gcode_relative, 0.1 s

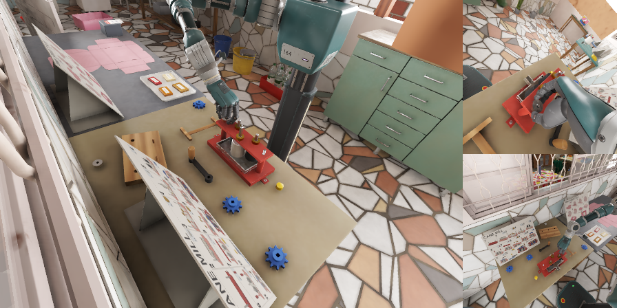R 406 -42 120, 0 0 -100, -17 98 0, 24, tips 15 26 124, 24 65 126, 6 65 126, -10 40 66, -22 39 59. Base. Camera 913 372 592, -58 -41 -71, -67 74 11

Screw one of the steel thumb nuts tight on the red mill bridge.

G91 G1 X0.6 Y-0.1 Z-0.2 A0.0 B-0.2 C-5.7 S6.6
M100 (thumb) 0.6 3.8 -1.2
M100 (index) -0.5 -2.0 -0.5
M100 (middle) -0.5 -2.2 -0.7
